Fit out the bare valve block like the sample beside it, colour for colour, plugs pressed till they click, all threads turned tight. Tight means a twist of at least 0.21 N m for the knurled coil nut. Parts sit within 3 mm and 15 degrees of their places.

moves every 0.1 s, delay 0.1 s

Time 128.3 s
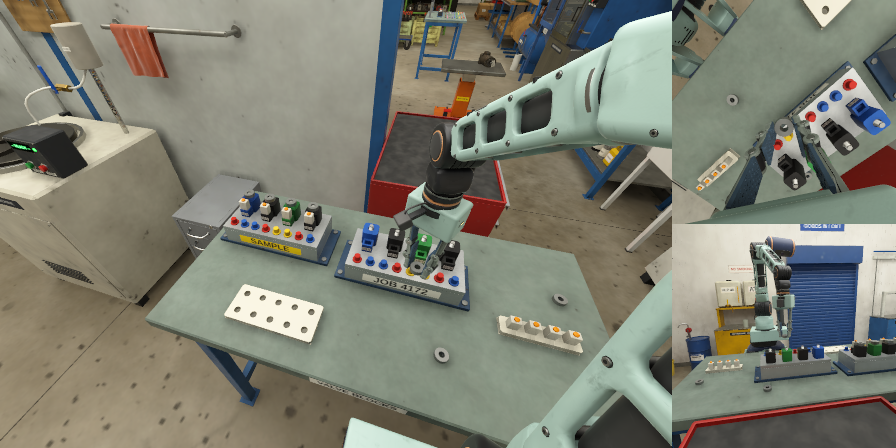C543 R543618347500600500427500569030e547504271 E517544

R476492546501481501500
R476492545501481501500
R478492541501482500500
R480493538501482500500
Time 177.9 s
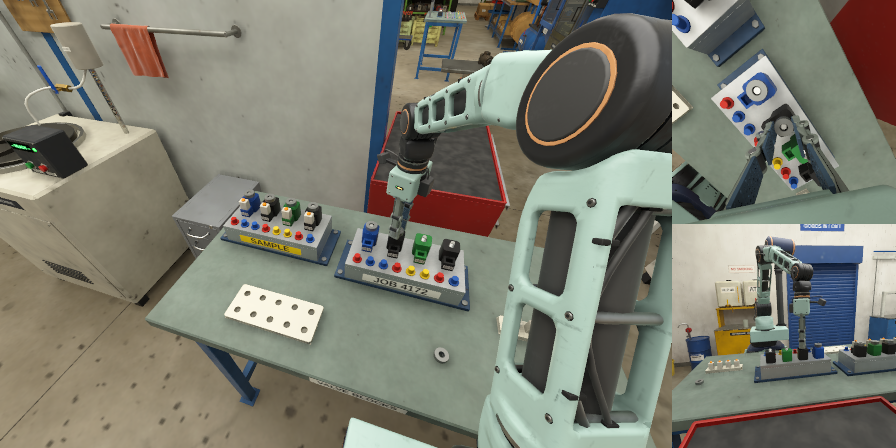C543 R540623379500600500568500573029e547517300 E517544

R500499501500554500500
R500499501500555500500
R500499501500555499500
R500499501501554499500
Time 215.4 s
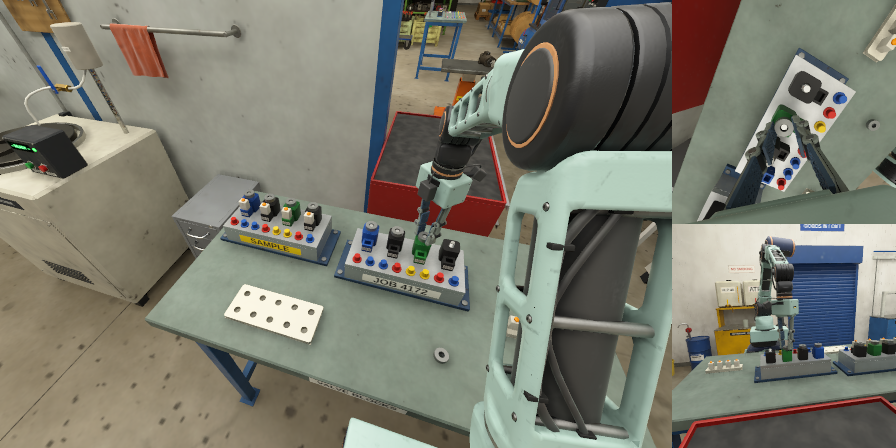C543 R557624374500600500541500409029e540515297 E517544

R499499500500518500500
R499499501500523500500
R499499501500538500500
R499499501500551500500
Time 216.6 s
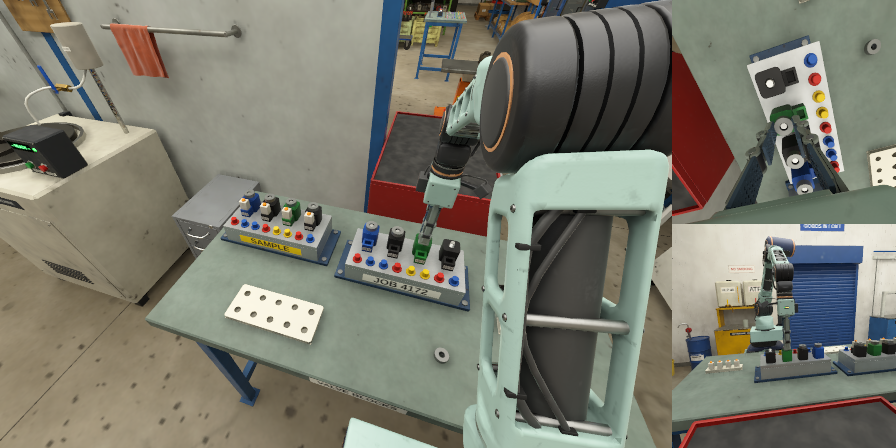C543 R557624374499600500467500406029e536516298 E517544

R501501500500505500500
hold
hold
hold
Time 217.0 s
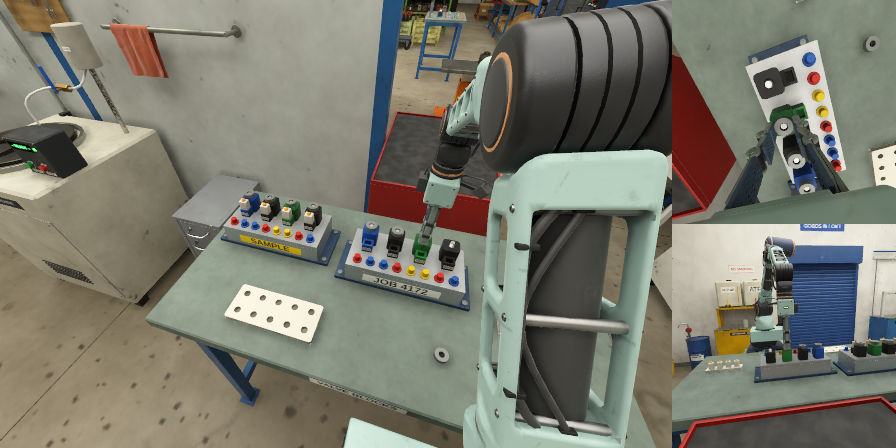C543 R557624374499600500464500407029e536516298 E517544

hold
R501501500500502500512
hold
hold
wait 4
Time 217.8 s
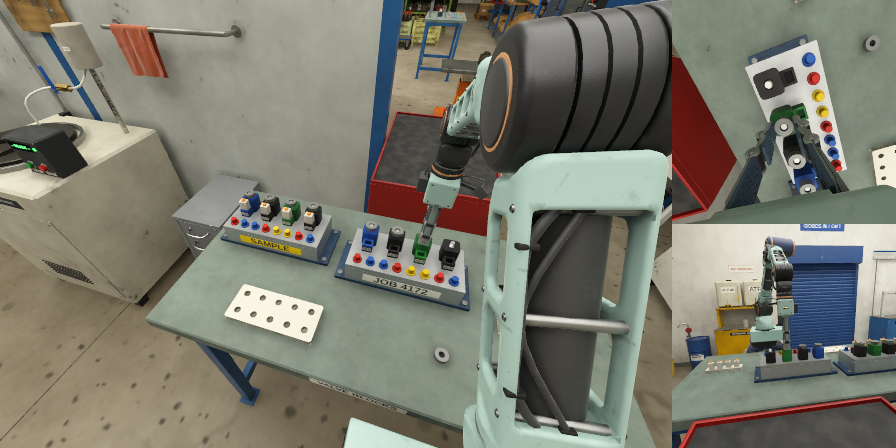C543 R557624374499600500463500407035e536516298 E517544

hold
R499497500
R500493500
R500486500
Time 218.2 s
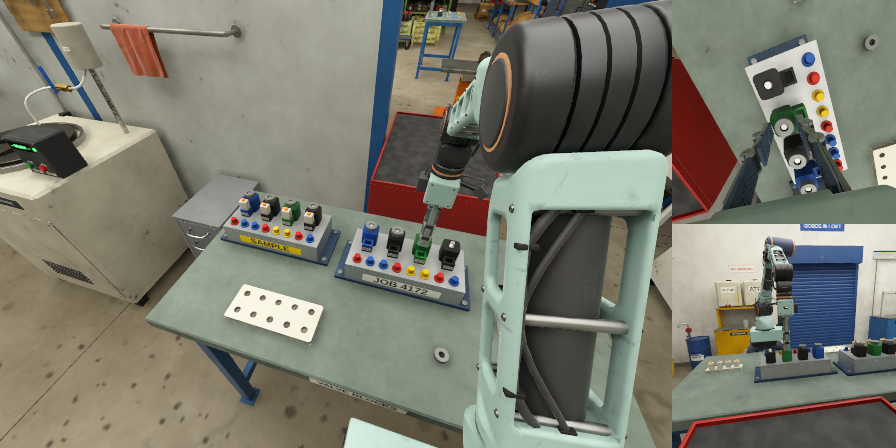C543 R557623374499600500462500407041e536516298 E517544

R500478500
R500475500
R500477500
R500482500
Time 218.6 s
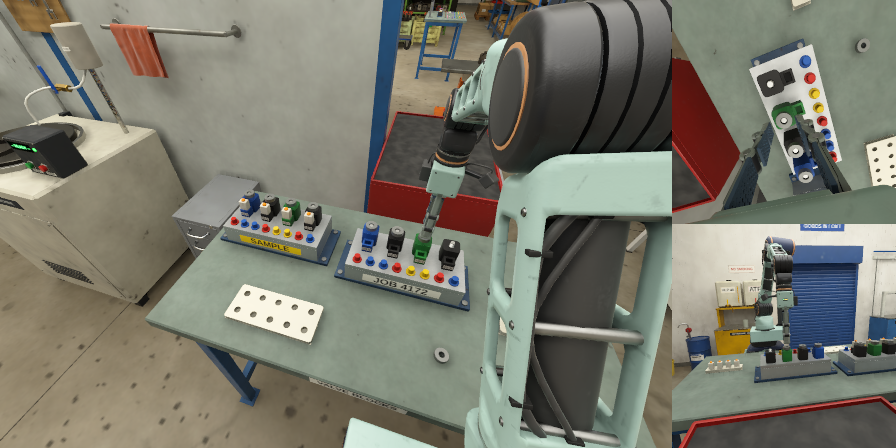C543 R557615374499600500462500407041e536514295 E517544

R500489500
R500494500
hold
hold
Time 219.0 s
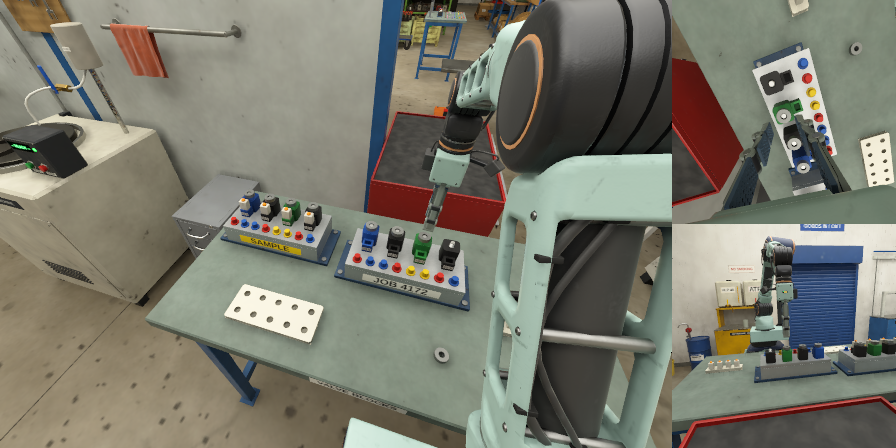C543 R557610374499600500462500407041e536513293 E517544

hold
B496500500
B484500500
B471500500
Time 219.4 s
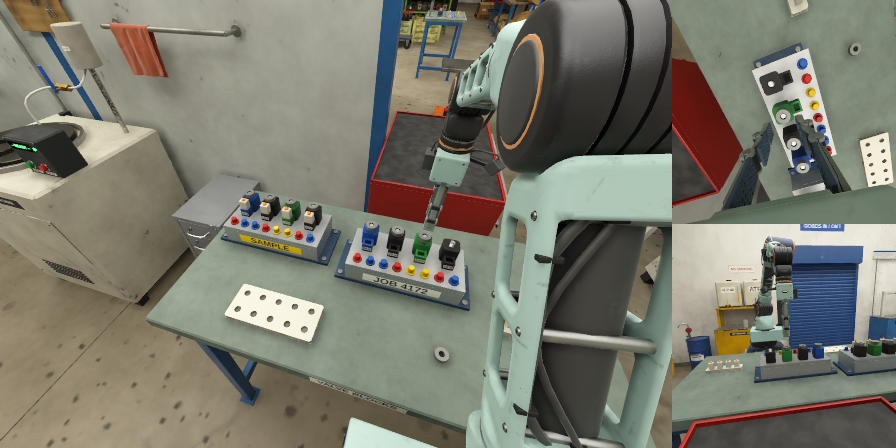C543 R557610373499600500462500407041e536513293 E517544

B466501500
B473501500
hold
hold
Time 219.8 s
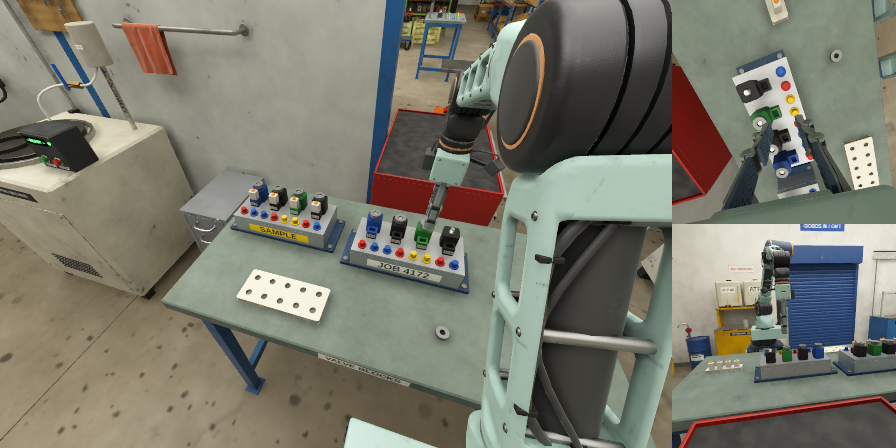C543 R557609374499600501462500407041e537513294 E517544

hold
hold
hold
hold
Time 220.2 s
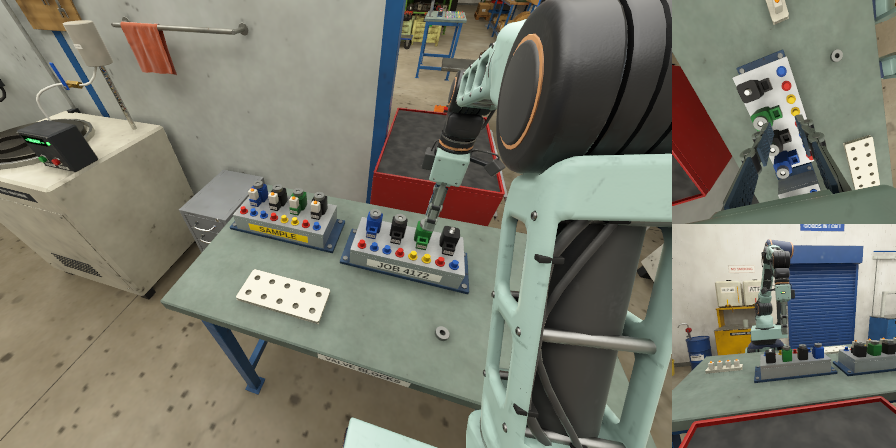C543 R557609373499600500462500407041e536513293 E517544

R500501499500499500507
R501503494500495500500
R502506488500488500500
R503512478500478500500
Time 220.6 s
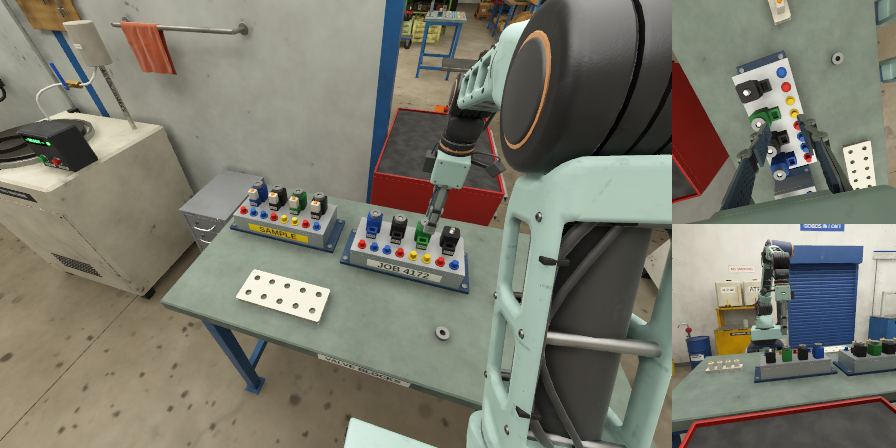C543 R557610372499600500467500405048e537512292 E517544

R503516470500468500500
R503518466500462500500
R504519465500459500500
R505519465500458500500
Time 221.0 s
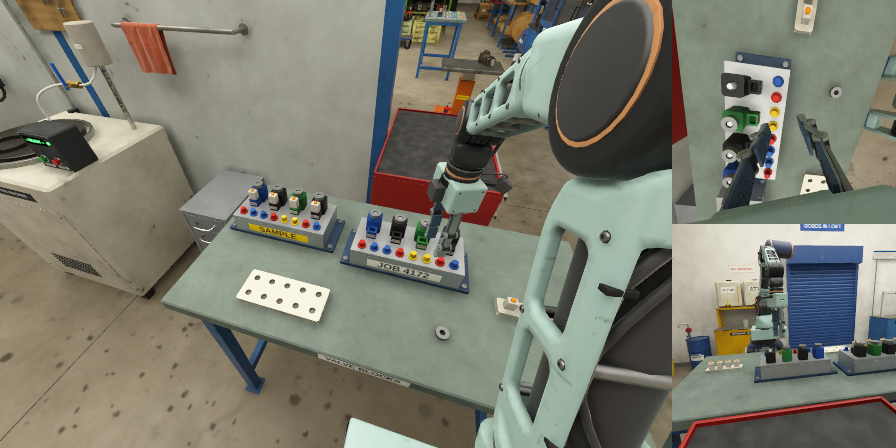C543 R558618359500600500517500401048e539508284 E517544

R504519465499458500500
R504519464499458500500
R504520464500457500500
R504519465500458500500
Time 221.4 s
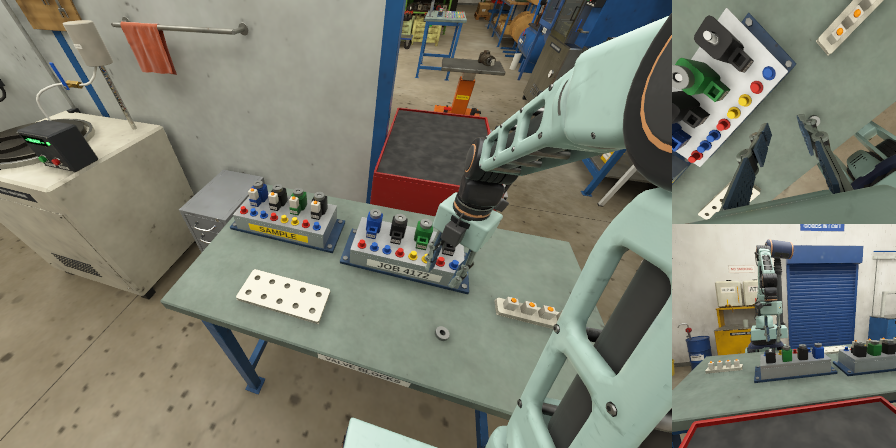C543 R560626343500600500572500431048e541505276 E517544

R504520465499458500500
R504524468499457500500
R504527473500460500500
R502529481500468500500
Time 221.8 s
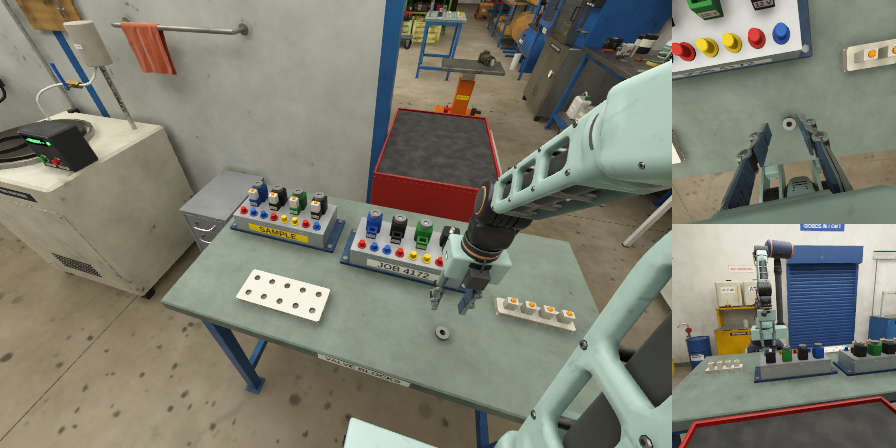C543 R562636329500600500599500488048e543504270 E517544

R501528489499476500500
R500522496499486500500
R501513500
R500505500
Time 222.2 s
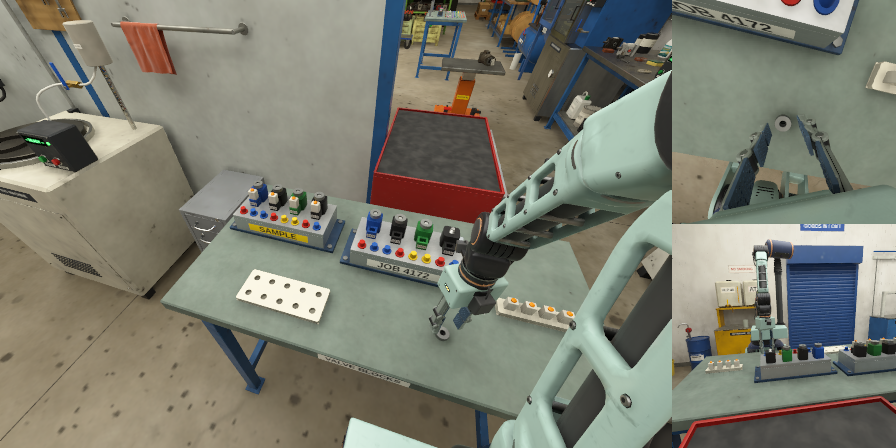C543 R562647324500600500598500518048e545506276 E517544

R500501500500500500500
hold
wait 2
R498502497
R497505495
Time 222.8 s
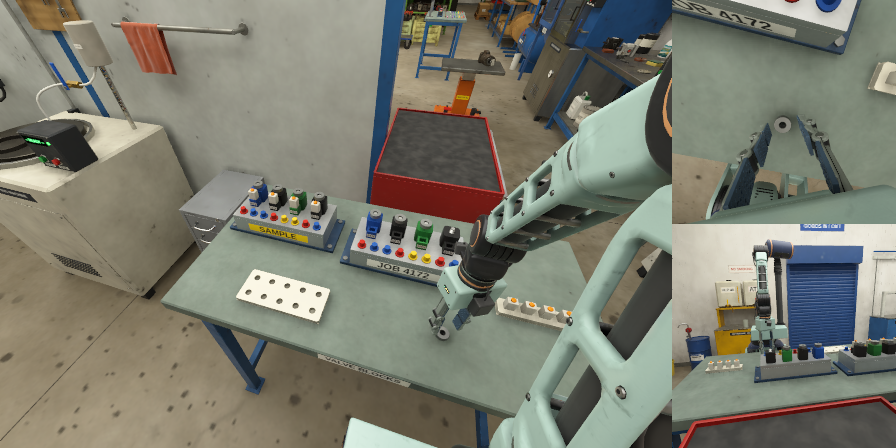C543 R562648324500600500598500518048e546506277 E517544

R498509496
R499512499
R500511500
R500508500500500500471
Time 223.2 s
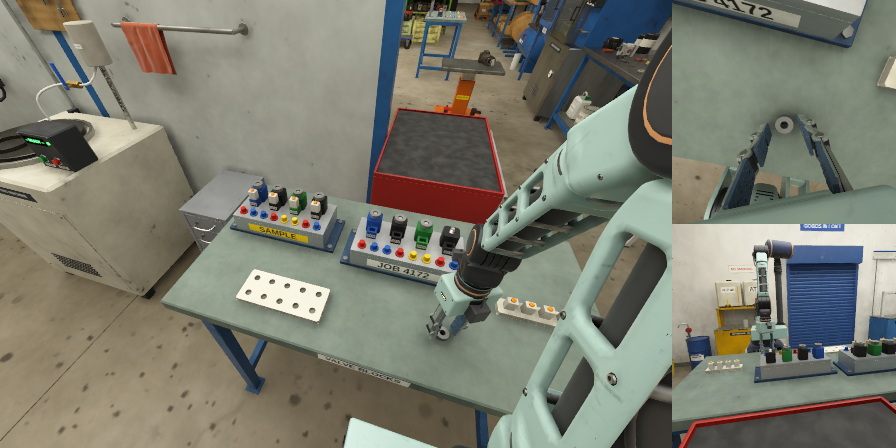C543 R561652323500600500598500518048e546507280 E517544

R500504500
hold
hold
hold
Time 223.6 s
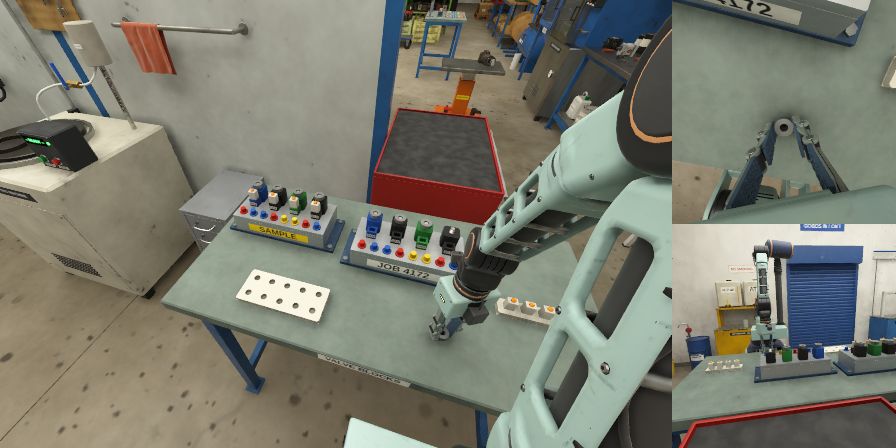C543 R561653323500600500598500518029e547508282 E517544

hold
R500499500
R500493500
R500485500500499500500
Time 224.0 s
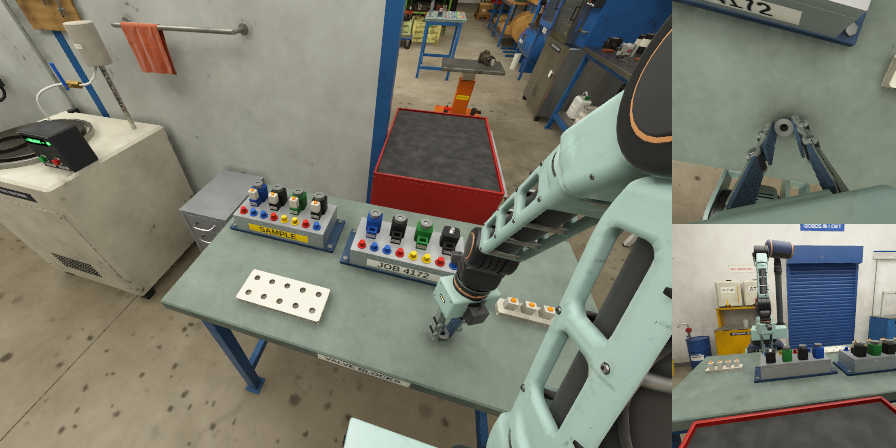C543 R561653323500600500598500518029e547508282 E517544

R500472501500494500500
R500461503500487500500
R502457508500477500500
R504457515500467500500
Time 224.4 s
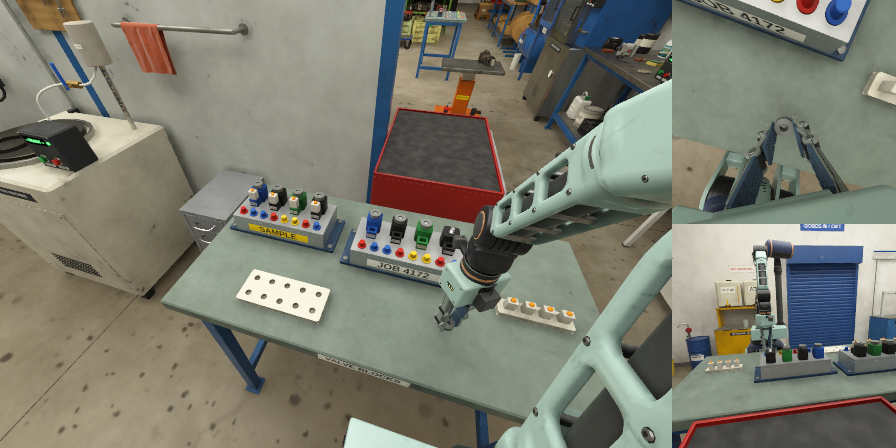C543 R561639324500600500595500532029e544504271 E517544

R507462525499461501500
R509468533499457501500
R511476540500456500500
R511482542500457500500
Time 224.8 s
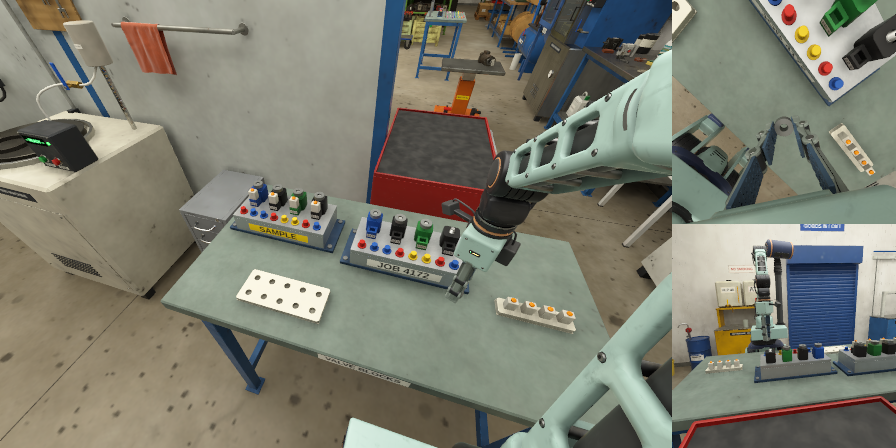C543 R565624336500600500560500580029e544503267 E517544

R512485543500458500500
R513485544501456501500
R512485544501456501500
R512485543501456500500e510512528
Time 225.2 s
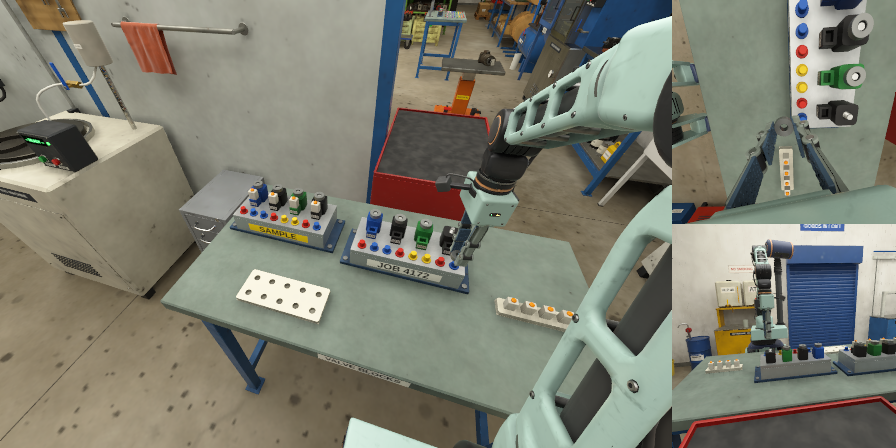C543 R570617354499600499500501600029e549507278 E517544

R512486542501456500500
R510488539501457500500
R510492536501459500500
R509499531501462500500
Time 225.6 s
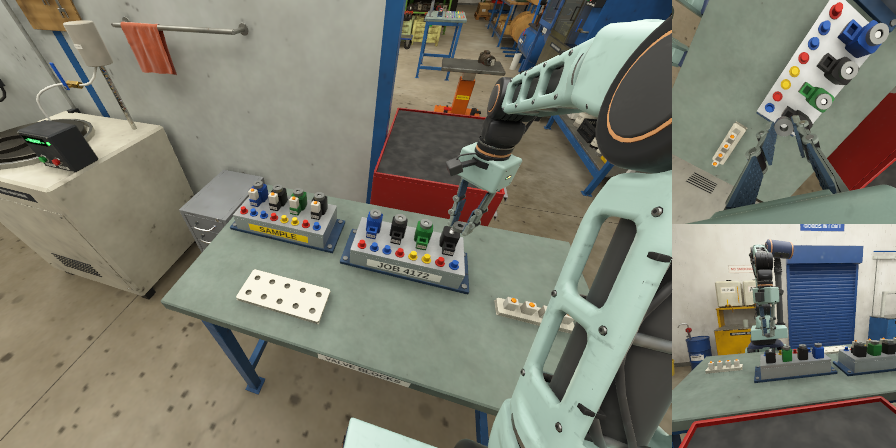C543 R575611372500600499439501580029e554513291 E517544

R506512523501471500500
R504521514501480500500
R502520506501490500500
R500514501
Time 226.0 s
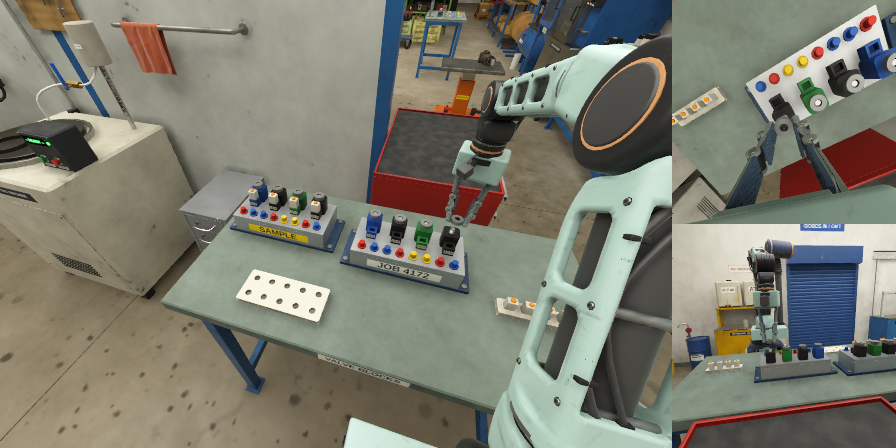C543 R578616381500600499414500551029e560520299 E517544

hold
R500501500500500500500
R500500500
hold
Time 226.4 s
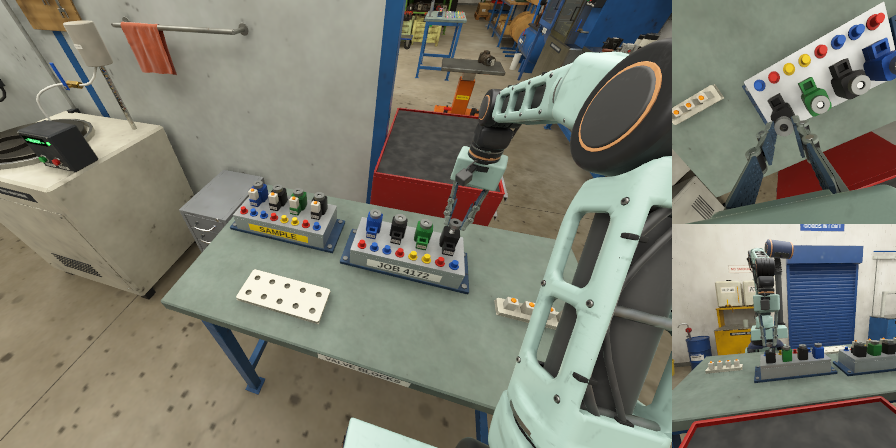C543 R578619381500600500413500550029e560520300 E517544

hold
hold
R500504500
R500509500
R500511500
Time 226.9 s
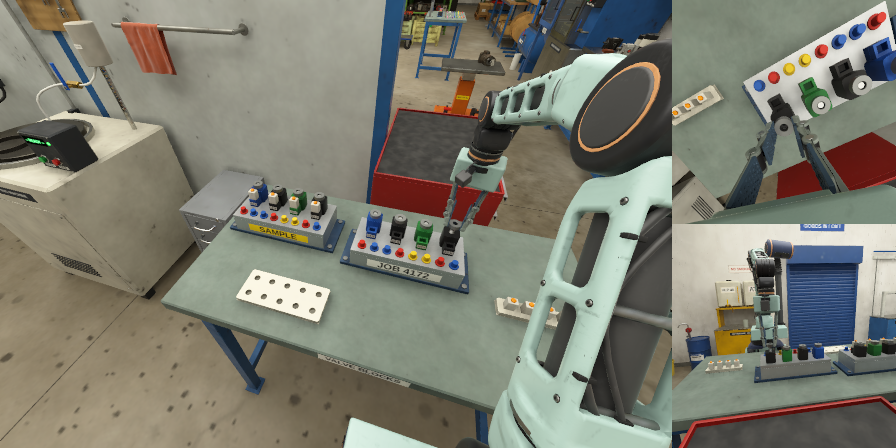C543 R578620381500600500413500550029e560521301 E517544

R500510500500503500500
R500506500500523500500
R500503500500544500500
R500503500500553500500
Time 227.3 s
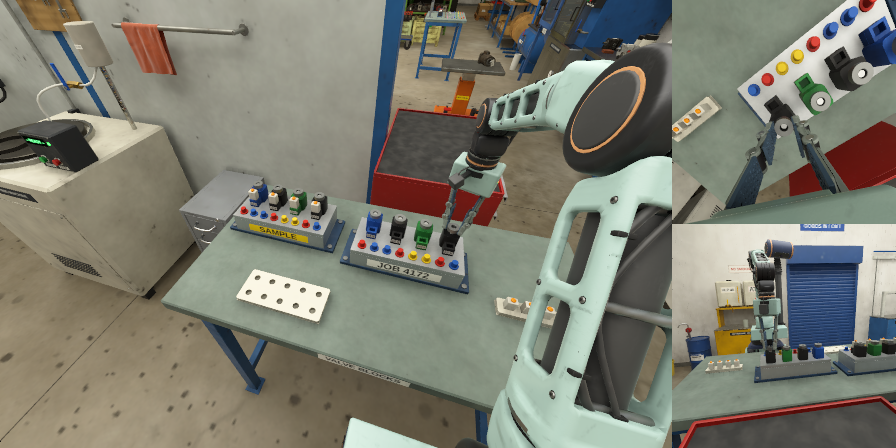C543 R578623381500600500428500569029e560521302 E517544

R500503500500555500500
R500503500500557499500e485501505
R500503500500557499500
R500503500500555499500
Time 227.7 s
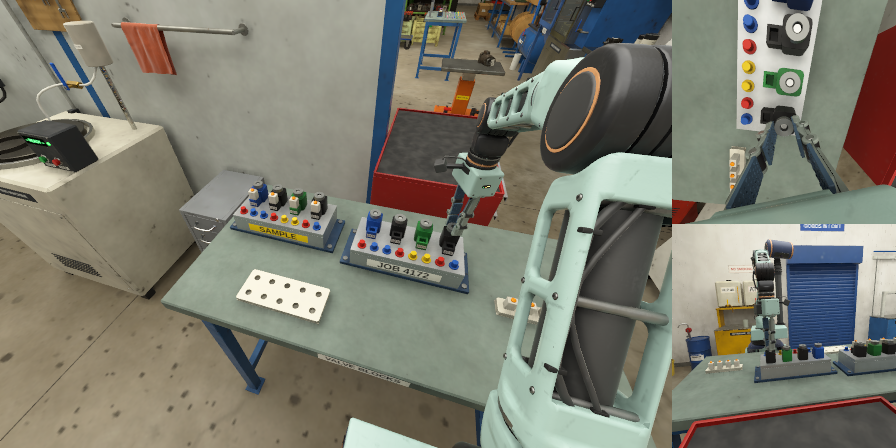C543 R578622381500600500501500600029e555521303 E517544

R500502501500556499500
R500502501500556499500
R500502501500556499500
R500502501500557500500
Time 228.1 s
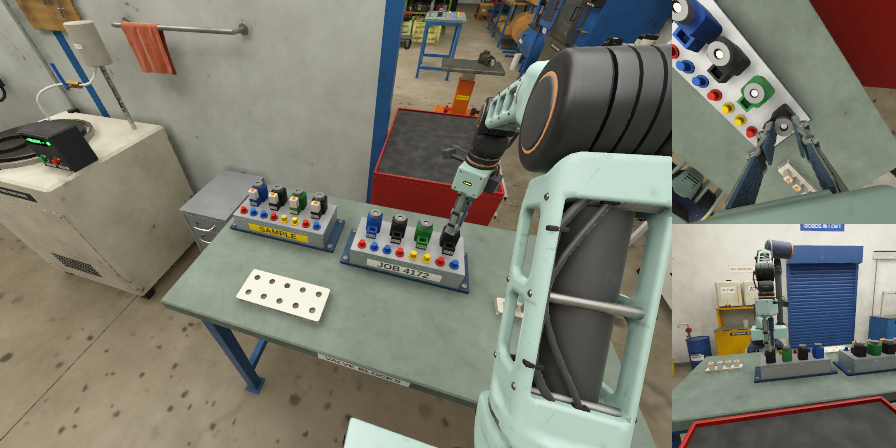C543 R578623381500600500575500567029e550521304 E517544

R500502501500557499500e484503506
R500502501500556499500
R500501501500556499500
R500501501500557499500
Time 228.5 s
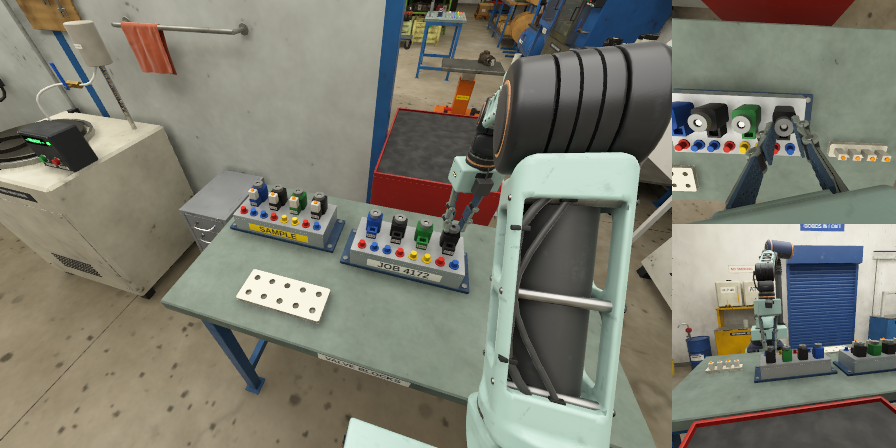C543 R578623381500600500600500500029e544522306 E517544

R499501501500555499500
R499501501500557499500
R499501501500555499500e484506507
R499501501500555499500
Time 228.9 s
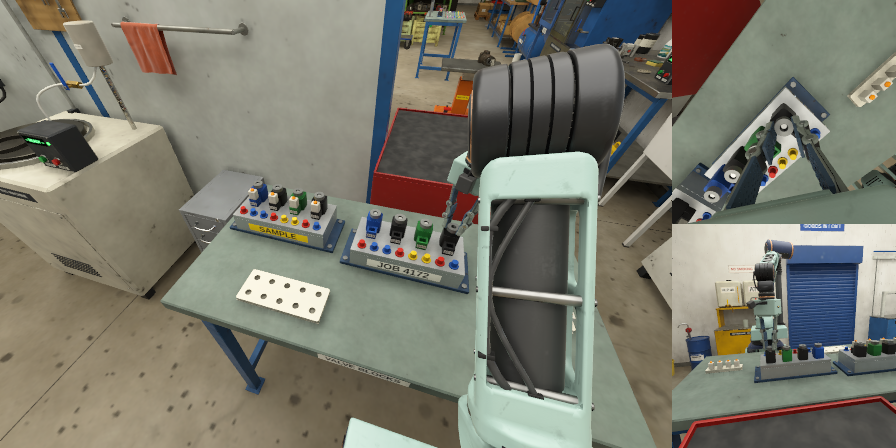C543 R578623381500600500558500418029e539523308 E517544

R499500501500556499500
R499500501500556499500
R499500501500555499500
R499500501500556500500e484509508
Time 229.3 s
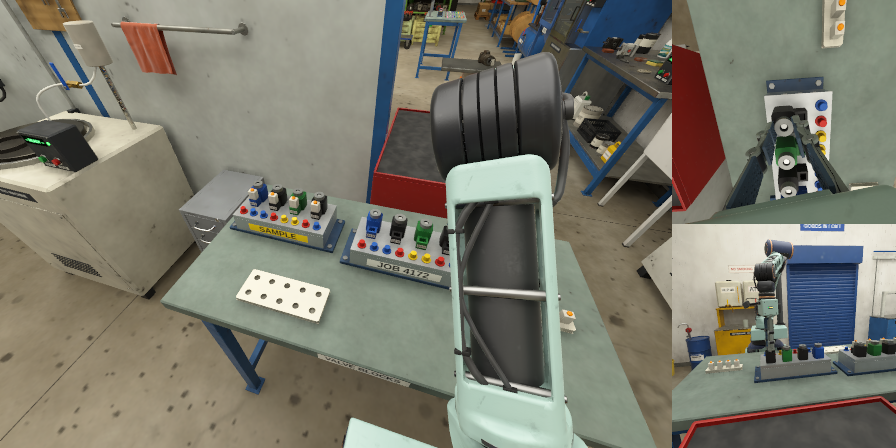C543 R578623381500600500489500401029e533526311 E517544

R499500501500555500500
R498500502500555499500
R498499502500553499500
R498499502500545500500
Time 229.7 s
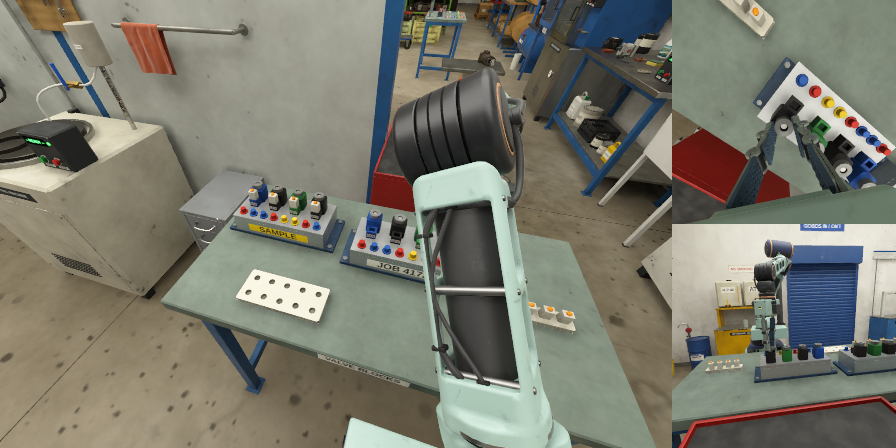C543 R578623381500600500413500451029e527530314 E517544

R498499502501534500500
R498499502501519500500
R498499502500506500500
hold
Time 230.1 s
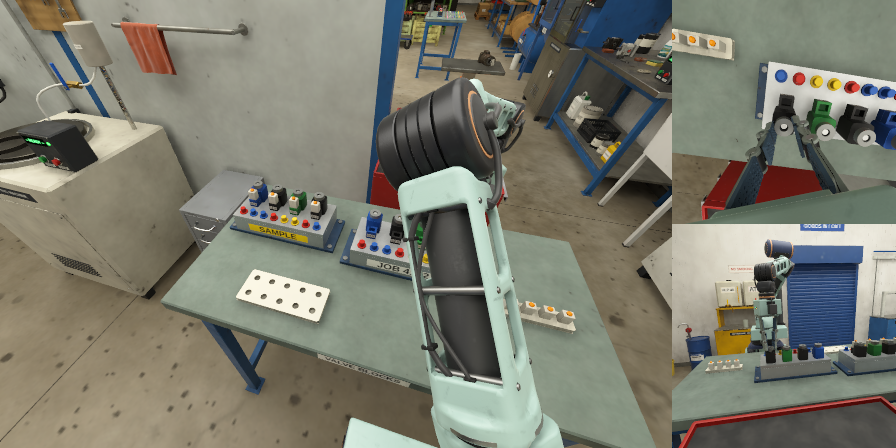C543 R578623381500600500400500490029e524532316 E517544

hold
R500500500500500500500
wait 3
R499500500500499500512
R499500501
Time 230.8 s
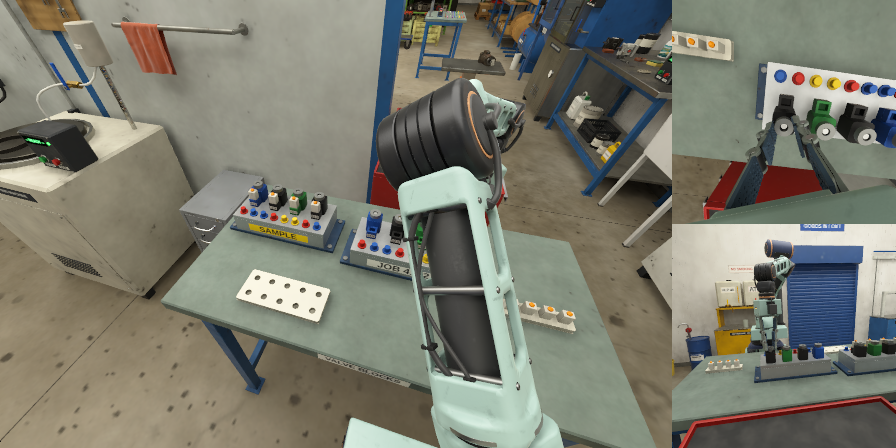C543 R578623381500600500400500491029e524532316 E517544

R498500502
hold
R500500500500498500500
R500500500500481500500
